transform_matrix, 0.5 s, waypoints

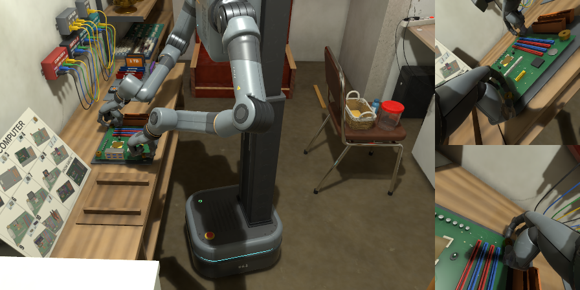R 506 -80 30, 0 0 -100, 89 -45 0, 6, tips 13 30 107, 25 61 110, 6 45 64, -13 42 57. L 395 153 31, 0 0 -100, -87 50 0, 7, tips 20 -30 107, 25 -62 109, 6 -45 64, -13 -42 57. Base. Camera 367 1247 872, -18 -78 -60, -97 23 0
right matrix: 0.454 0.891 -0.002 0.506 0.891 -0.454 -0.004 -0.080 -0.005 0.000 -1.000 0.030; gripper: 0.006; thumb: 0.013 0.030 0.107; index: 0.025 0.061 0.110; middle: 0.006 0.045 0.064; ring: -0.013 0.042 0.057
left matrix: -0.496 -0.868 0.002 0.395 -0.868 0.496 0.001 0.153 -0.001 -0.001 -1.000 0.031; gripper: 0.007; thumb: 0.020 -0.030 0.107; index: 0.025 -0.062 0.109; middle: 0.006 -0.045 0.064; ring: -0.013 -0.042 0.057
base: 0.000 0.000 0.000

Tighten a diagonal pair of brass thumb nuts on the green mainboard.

right matrix: 0.567 0.824 -0.005 0.504 0.824 -0.567 -0.012 -0.082 -0.013 0.003 -1.000 0.030; gripper: 0.000; thumb: 0.020 0.044 0.101; index: 0.024 0.046 0.101; ring: -0.013 0.043 0.057
left matrix: -0.610 -0.792 0.002 0.394 -0.792 0.610 -0.003 0.152 0.001 -0.003 -1.000 0.029; gripper: 0.000; thumb: 0.019 -0.044 0.102; index: 0.024 -0.047 0.101; ring: -0.013 -0.041 0.057
base: 0.000 0.000 -0.001
